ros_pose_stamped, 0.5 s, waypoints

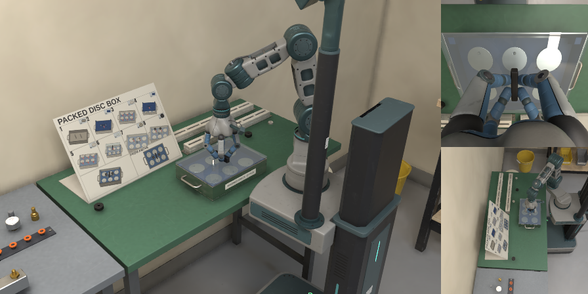R 363 82 88, -1 0 -100, 76 64 -1, 19, tips 0 -19 156, 19 0 156, 0 19 156, -19 0 156. Base. Camera -650 1221 1022, 57 -64 -51, -74 -67 0
pose: {position: {x: 0.3633, y: 0.0819, z: 0.0883}, orientation: {x: -0.422, y: -0.907, z: 0.003, w: 0.001}}
gripper: {position: 0.0191}
thumb: {thumb_x: 0.0000, thumb_y: -0.0190, thumb_z: 0.1563}
index: {index_x: 0.0187, index_y: 0.0000, index_z: 0.1563}
middle: {middle_x: 0.0000, middle_y: 0.0190, middle_z: 0.1563}
ring: {ring_x: -0.0189, ring_y: 0.0000, ring_z: 0.1564}
base: {forward: 0.0000, left: 0.0000, turn_left: 0.000}

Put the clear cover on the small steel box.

pose: {position: {x: 0.3632, y: 0.0818, z: 0.0841}, orientation: {x: -0.422, y: -0.907, z: 0.002, w: 0.001}}
gripper: {position: 0.0314}
thumb: {thumb_x: 0.0000, thumb_y: -0.0267, thumb_z: 0.1567}
index: {index_x: 0.0263, index_y: 0.0000, index_z: 0.1565}
middle: {middle_x: 0.0000, middle_y: 0.0266, middle_z: 0.1565}
ring: {ring_x: -0.0265, ring_y: 0.0000, ring_z: 0.1568}
